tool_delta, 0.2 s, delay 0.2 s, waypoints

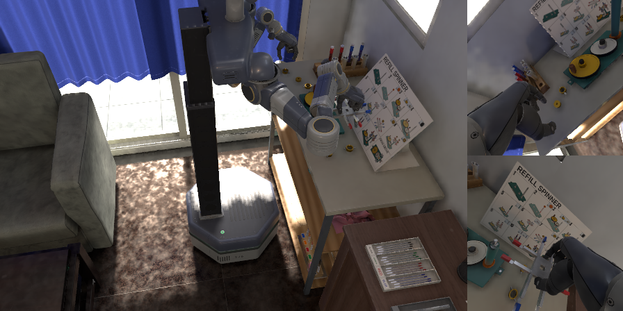R 422 1046 1145, 0 100 0, 98 0 20, 26, tips 15 18 124, 16 72 125, 7 45 62, -10 42 56, -22 42 51. L 236 1120 1595, 0 100 0, -100 0 2, 29, tips 15 -17 124, 15 -77 126, 6 -44 74, -10 -40 66, -21 -39 60. Base. Camera 2069, -1 75 66, 100 2 0

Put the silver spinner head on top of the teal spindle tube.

R545501478501500505485t502521496i502480495m500500500r500500500l501499500 L500500500500501499499t500500500m500500500r500500500l500500500 B501500500
